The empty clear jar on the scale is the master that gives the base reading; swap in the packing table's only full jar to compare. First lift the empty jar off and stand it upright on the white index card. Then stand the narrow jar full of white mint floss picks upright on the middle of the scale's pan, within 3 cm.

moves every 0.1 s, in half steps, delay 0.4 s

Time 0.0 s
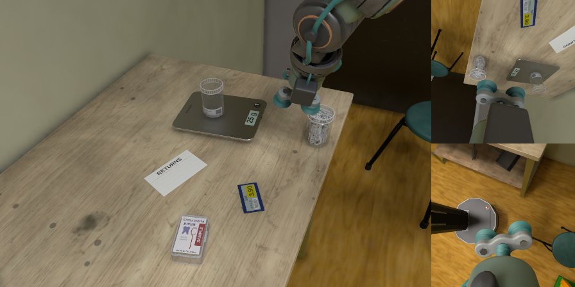C542 R668561408453587489478500598040e750502360 L525587366494594534405484526040e582485348

hold
L495502507500502503500
L490504516500504503500
L482506532499508506500
L471510548499512511500
L461516564498514517500
L452520578498518520500
L448522586499520521500
L447522587499520521500e484546558
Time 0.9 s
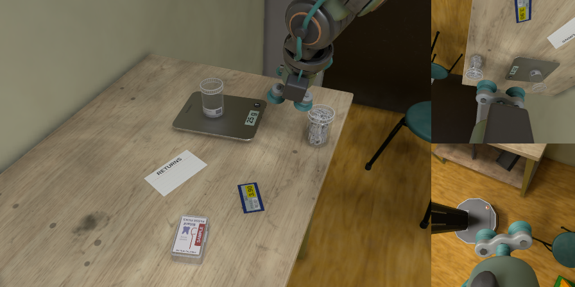C542 R668561408453587489478500598040e750502360 L522588371492594534407481530040e581486350

L447524585499520521500
L447526585499520521500
L447528585497520522500
L447532585497520522500
L451532577499518521500e480560543
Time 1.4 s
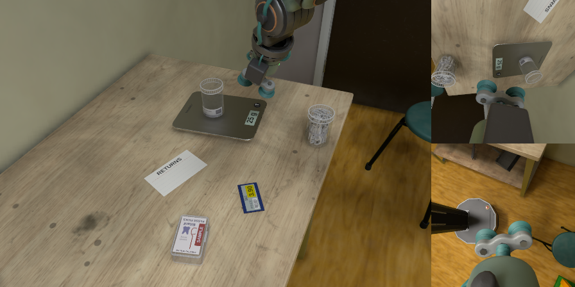C542 R668561408453587489478500598040e750502360 L508594393481592534418466546040e576496364

L458532563501516517500e481556538
L469528545500512513500
L478522527500508510500
L488512514501506507500
hold
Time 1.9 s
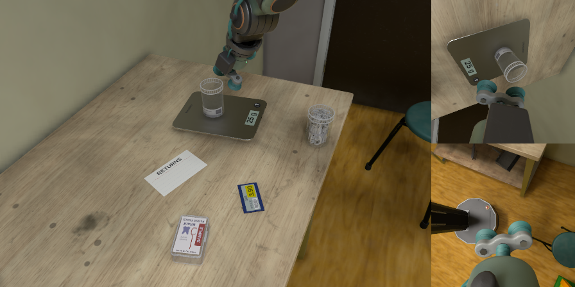C542 R668561408453587489478500598040e750502360 L495602415470588536436453561040e570511377

L500500500
hold
hold
L499500498499500498500
L499502498493500495500
L498506501489500489500
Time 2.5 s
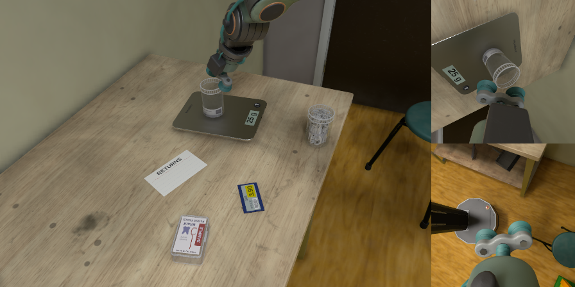C542 R668561408453587489478500598040e750502360 L490607421467587537443450565040e567518381

L497508505483500485460
L495512507477500480500
L495514504472500474500
L497514502471500472500
L498514501473500475500
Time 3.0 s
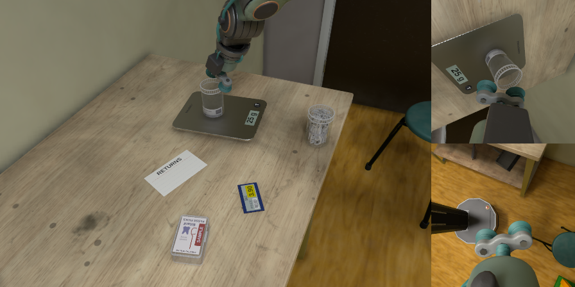C542 R669561408453587489478500598040e750502360 L490607421472590532440457568040e565519381

L498512501477500480500
L499510498482500484500
L499508498489500489500
L499510498
L502512499
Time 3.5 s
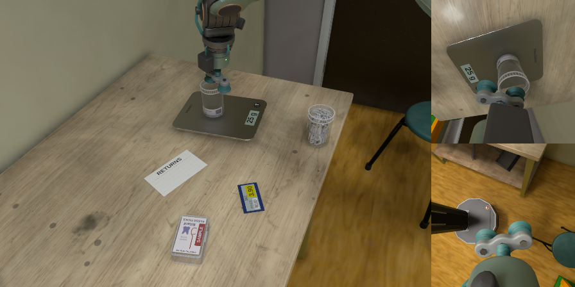C542 R668561408453587489478500598040e750502360 L489611422493600507434490574000e550526378

L503508500
hold
hold
L499498498
L499488498
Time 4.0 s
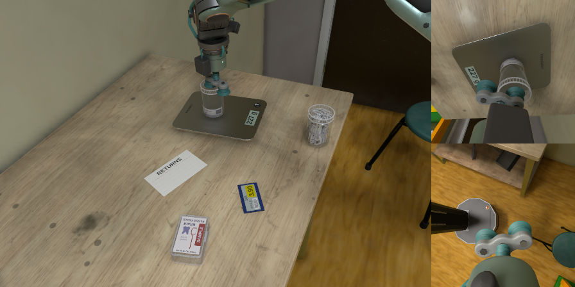C542 R668561408453587489478500598040e750502360 L489614422499600501434499575000e543531376

L500476497
L501466494
L499464493495500497500
L497470490493500495500
L495482491
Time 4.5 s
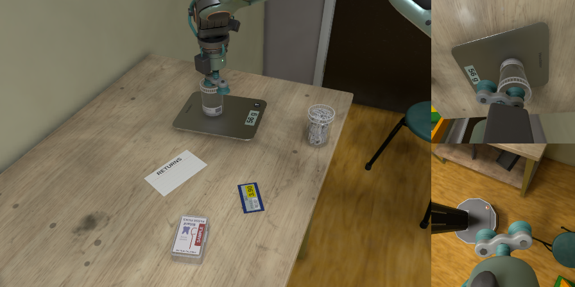C542 R668561408453587489478501598040e750502360 L489612422498600502434498575000e544530376

L499494496
hold
hold
L502500499496500495500
hold
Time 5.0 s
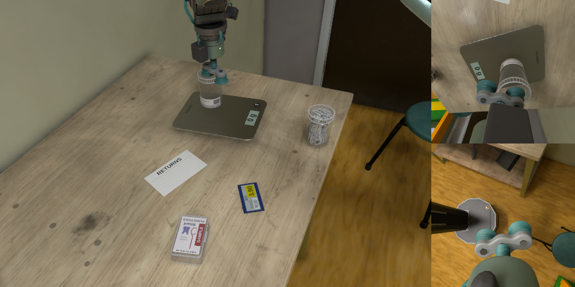C542 R668561408453587489478500598040e750502360 L488605420499600501434499575000e543526373

hold
hold
hold
L497496490495498497500
L492492476495494497500
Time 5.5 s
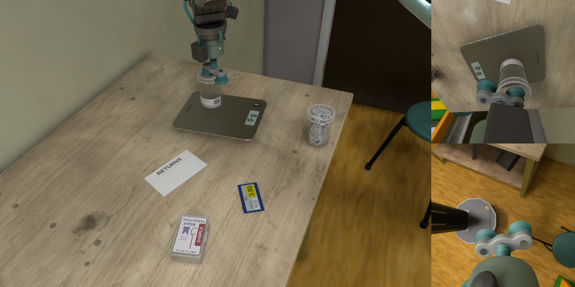C542 R668561408453587489478500598040e750502360 L488605420500600500434500575000e543526373

L484490457498492497500
L477490442498490497500e503482488
L471492427495486497500e498484484
L463494417495484497500e492484476
L461498411496484495500
L461502411496484495500
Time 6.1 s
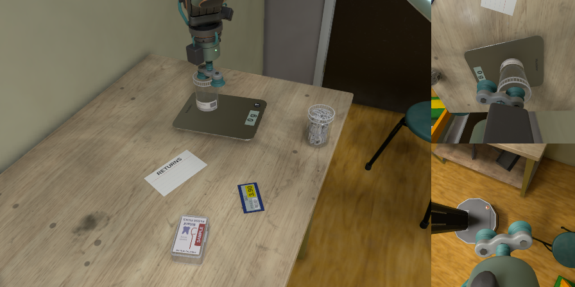C542 R668561408453587489478501598040e750502360 L485603414500600501430499572000e543523371

L461512411495484497500
L463522414496484498500
L469538428498484497500
L476550443496486495500
L486552465495488497500
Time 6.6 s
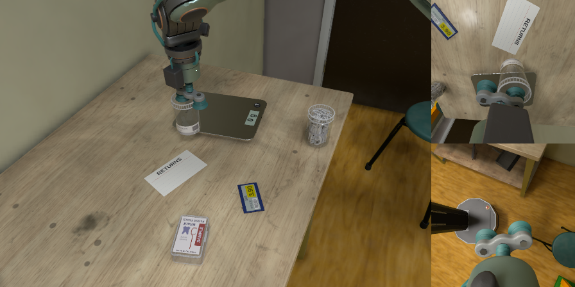C542 R668561408453587489478500598040e750502360 L475602391500600500420500560000e540518365

L495548487498492497500
L500532497498496497500e493524508
L503518500
L500512500
L500512500502500499530
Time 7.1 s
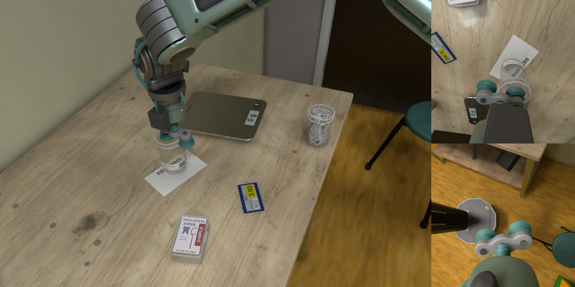C542 R668561408453587489478500598040e750502360 L469614375500600499413500549000e533522362

hold
hold
L500506500
hold
hold
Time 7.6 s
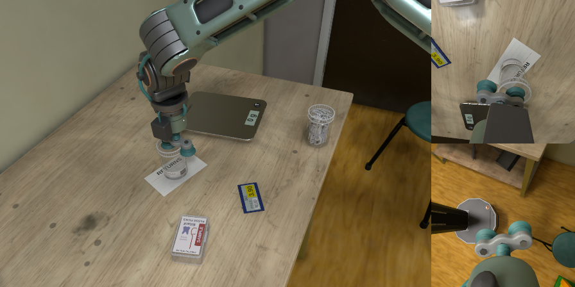C542 R669561408453587489478500598040e750502360 L469618375498600501413498548000e533525363

hold
L503486500500502500500
L508474501501506502500
L525462503501510502500
L545456506501512502500
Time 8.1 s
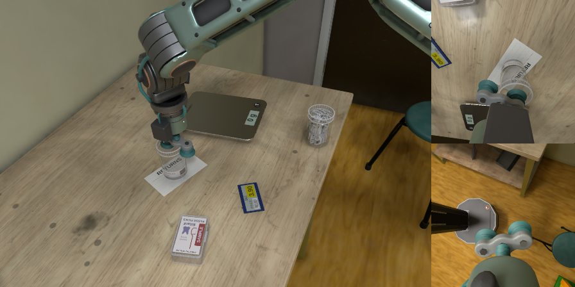C542 R668561408453587489478500598040e750502360 L469619375500600500412500548040e532526363

L571458510502516503500
L591466513502520503500
L599476514502520503500e592466537
L601482515504520502500e593474534
L601488515503520500500
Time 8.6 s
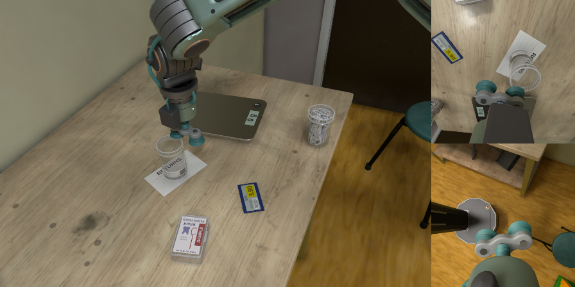C542 R668561408453587489478500598040e750502360 L476611376498600501417498555040e538519365

L602492514501520502500
L602494514502520503500
L602496514504520502500e594488513
L602498514503520500500
L602500517501520502500
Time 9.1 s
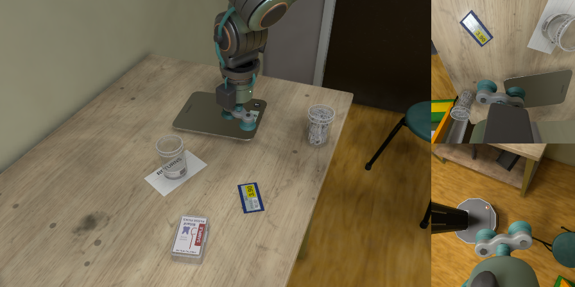C542 R668561408453587489478501598040e750502360 L503605380496600505429493570040e564510374

L600502518502520503500
L599504516504520502500
L586504516503518500500e581504493
L569504514503514500500e561500488
L548506513503510500500e535490483
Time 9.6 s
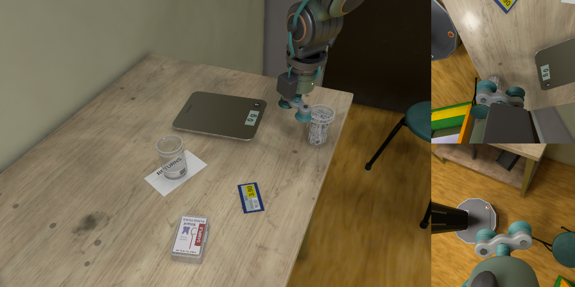C542 R668561408453587489478501598040e750502360 L532605384494599509444489582040e590506376

L529508511500508500500e516490488
L514504505
hold
L500500500
hold
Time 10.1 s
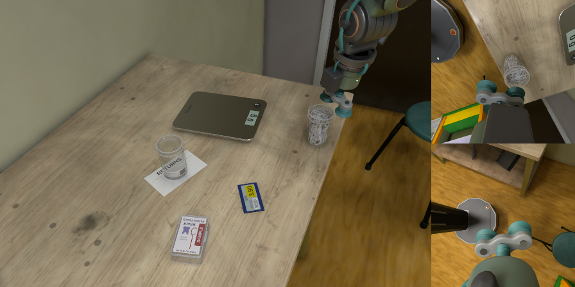C542 R669561408453587489478500598040e750502360 L551606388494599513456486589040e610506373

L498502501
L497508505499500498500e488498501
L495516509495500497460e478500507
L492528516491500495500
L488538520488500494500
L491540517487500493500
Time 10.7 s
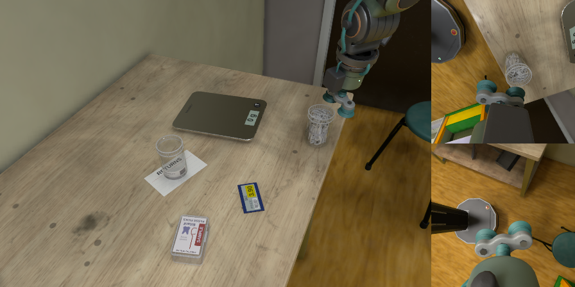C542 R668561408453587489478500598040e750502360 L552607389494599512457487589040e610505373

L495534509488500494500
L500526503
L502516499
L502508499
L502506499
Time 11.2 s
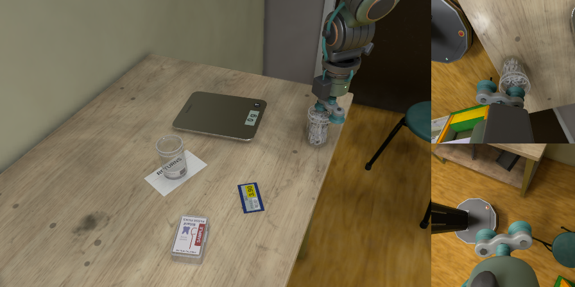C542 R668561408453587489478500598040e750502360 L549615393500600502457498590000e602510378

L500506500
L500504500
L500496500
L500486500
L497472500
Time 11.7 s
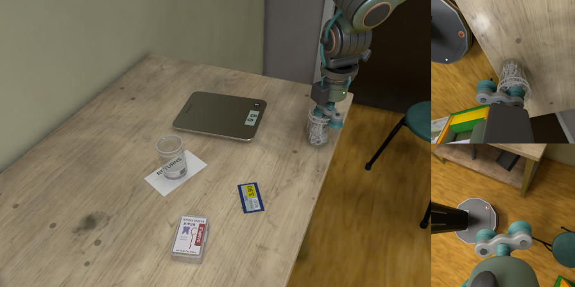C542 R669561408453587489478500598040e750502360 L549618393499600502457498590000e601512380

L494462499
L491464502495500497500
L491472505
L494486505
L497496502
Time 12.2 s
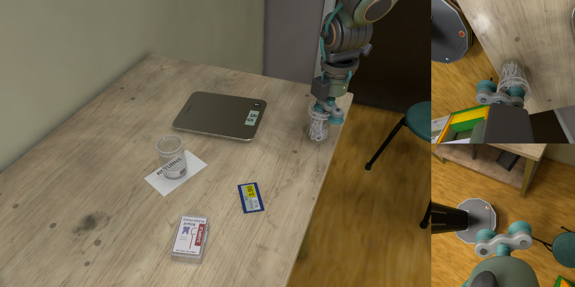C542 R668561408453587489478501598040e750502360 L549614393499600502457498590000e602510379

hold
L500500497494500499500
hold
L500500500
L498500501
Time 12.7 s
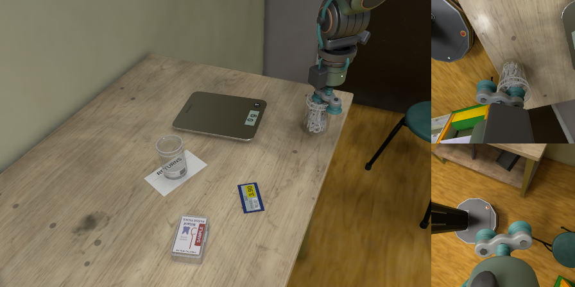C542 R668561408453587489478500598040e750502360 L548609394500600501456499590000e601507376

L489496506496498498500
L477490510496496498500
L461486518498494497500e468502505
L445484527498494497500
L429486535496492498500
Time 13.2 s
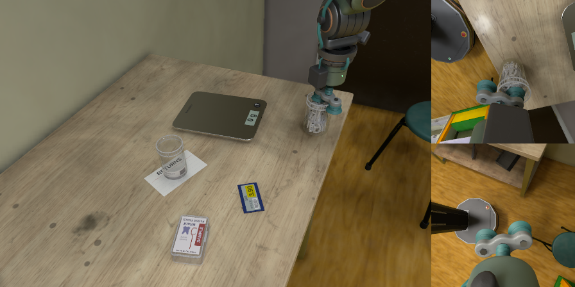C542 R668561408453587489478500598040e750502360 L547609394499600500456500590000e601507376

L414486539496490498500
L411488542497488500500
L409492543499488498500
L409494543499488498500
L409498543497490500500
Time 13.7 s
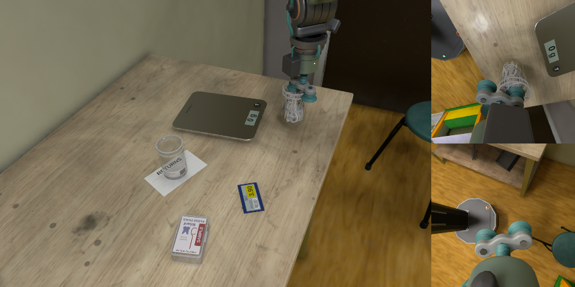C542 R669561408453587489478500598040e750502360 L533605401500600500450500587000e590508377

L410502545497490500500e412542498
L414508542499488498500e409550495
L418518538499490498500
L427526534498490497500
L452534523498492497500
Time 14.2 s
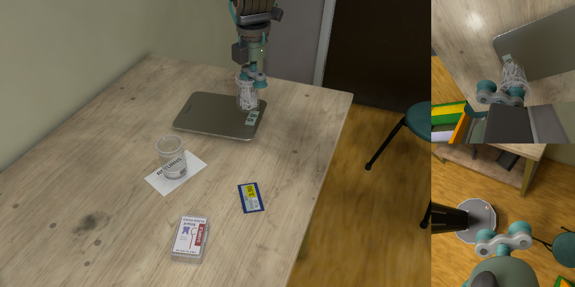C542 R668561408453587489478500598040e750502360 L508603413500600499441500581000e566513377

L474538513499494498500
L492528506
L501518502
L504514499
L502512499502500499530
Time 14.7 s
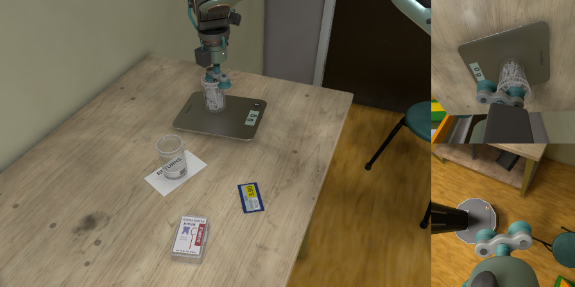C542 R668561408453587489478500598040e750502360 L489610422500600499434501575000e544528375

L502510499
hold
hold
hold
hold
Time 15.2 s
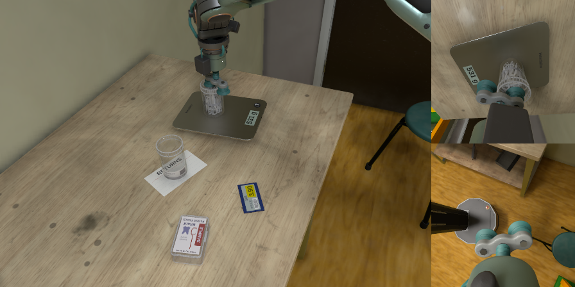C542 R669561408453587489478500598040e750502360 L489614423498600502433498575000e543531376

hold
hold
hold
L500490500502500503500
L502476499509500508500
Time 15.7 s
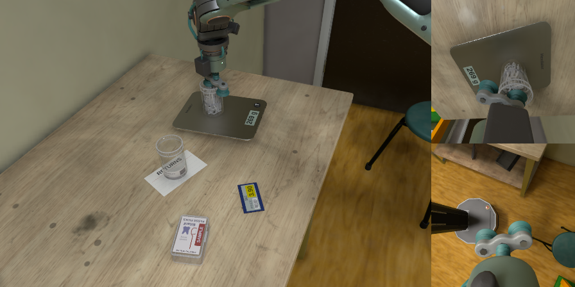C542 R668561408453587489478500598040e750502360 L489615423500600500433499575040e542532376

L506460495515500513500
L514446489520500520500
L524436476527500525500e595426505
L533434464529500528500e608426499
L535446457527500525500e596440493
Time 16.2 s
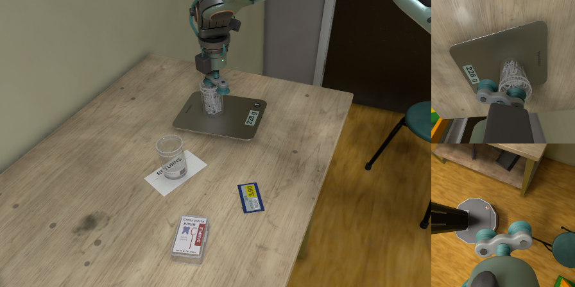C542 R668561408453587489478501598040e750502360 L489612422496600505434494574040e545528376

L534462459522500521500
L525480467517500515500
L517490479510500510500
L508496491
L503500498
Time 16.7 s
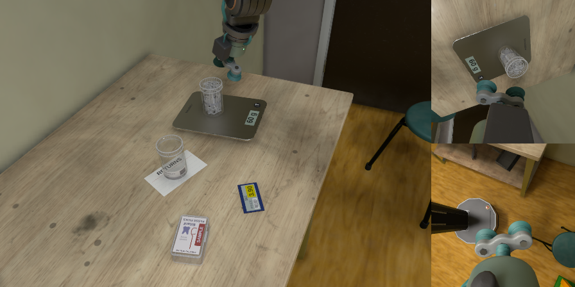C542 R669561408453587489478500598040e750502360 L497596414474592530439461569040e569510376

L502502499500500500500
hold
L500500500
hold
hold
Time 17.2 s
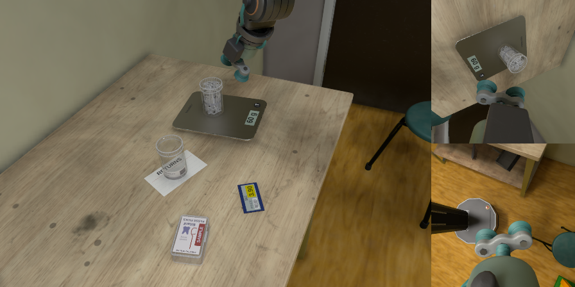C542 R668561408453587489478501598040e750502360 L500594410468588536442452566040e577506374

hold
hold
hold
hold
hold
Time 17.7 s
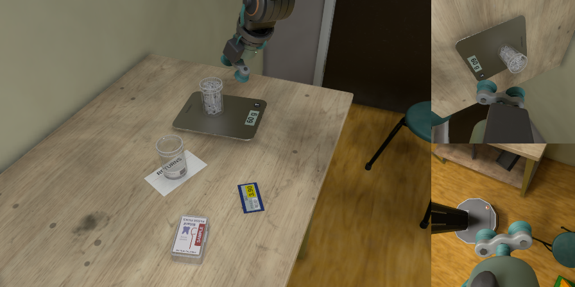C542 R668561408453587489478500598040e750502360 L500594410468588536442452566040e577506374

hold
hold
hold
hold
hold
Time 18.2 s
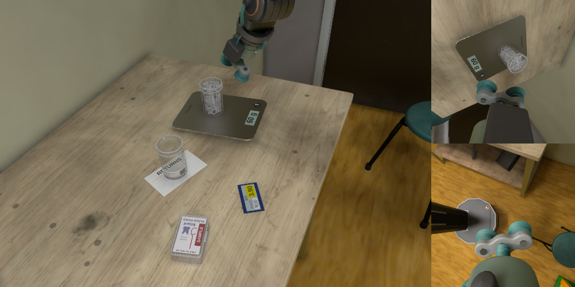C542 R668561408453587489478500598040e750502360 L500594410468588536442452566040e577506374

done
